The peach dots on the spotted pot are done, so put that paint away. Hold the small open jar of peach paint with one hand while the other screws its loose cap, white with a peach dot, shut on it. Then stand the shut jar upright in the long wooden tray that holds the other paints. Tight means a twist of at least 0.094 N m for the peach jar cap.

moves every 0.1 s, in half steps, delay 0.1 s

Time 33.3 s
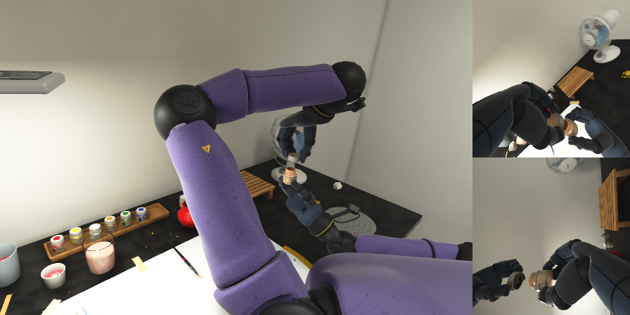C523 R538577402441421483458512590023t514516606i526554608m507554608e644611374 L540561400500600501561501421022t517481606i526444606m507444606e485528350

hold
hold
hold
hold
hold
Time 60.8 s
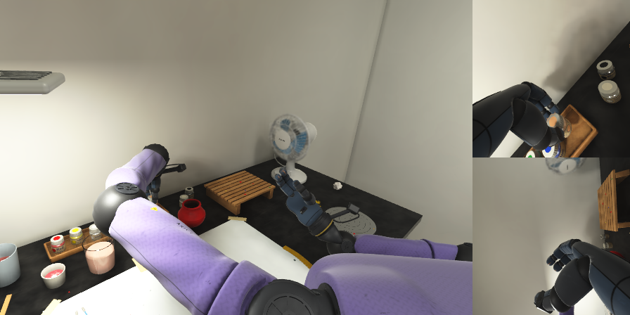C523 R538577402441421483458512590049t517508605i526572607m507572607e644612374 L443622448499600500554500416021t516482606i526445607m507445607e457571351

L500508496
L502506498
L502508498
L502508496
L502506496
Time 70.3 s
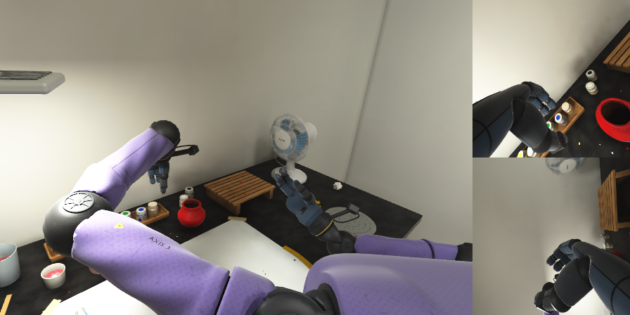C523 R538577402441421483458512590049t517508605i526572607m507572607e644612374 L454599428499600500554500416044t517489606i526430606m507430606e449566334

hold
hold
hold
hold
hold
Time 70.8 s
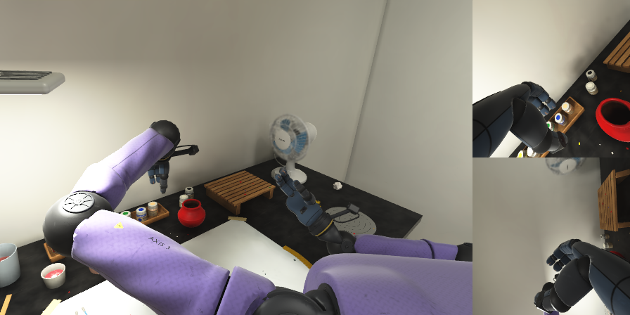C523 R538577402441421483458512590049t517508605i526572607m507572607e644612374 L454599428499600500554500416044t517489606i526430606m507430606e449566334

hold
hold
hold
hold
hold
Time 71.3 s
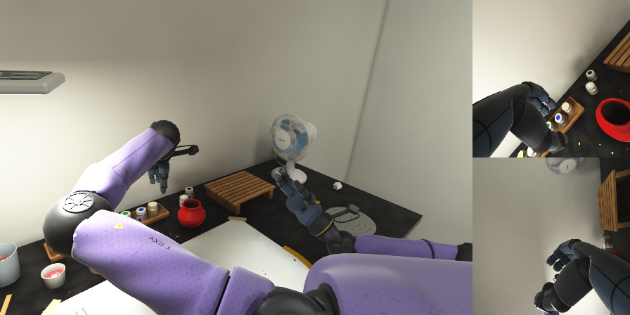C523 R538577402441421483458512590049t517508605i526572607m507572607e644612374 L454599428499600500554500416044t517489606i526430606m507430606e449566334

hold
hold
hold
hold
hold
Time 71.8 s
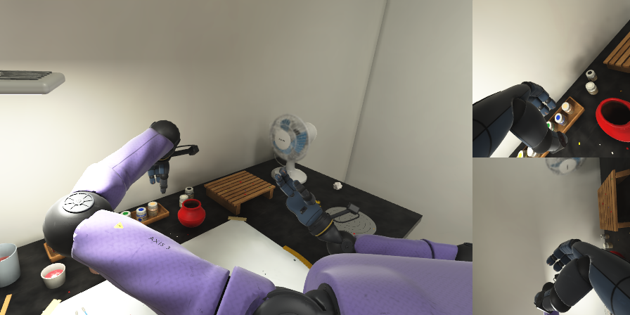C523 R538577402441421483458512590049t517508605i526572607m507572607e644612374 L454599428499600500554500416044t517489606i526430606m507430606e449566334

done
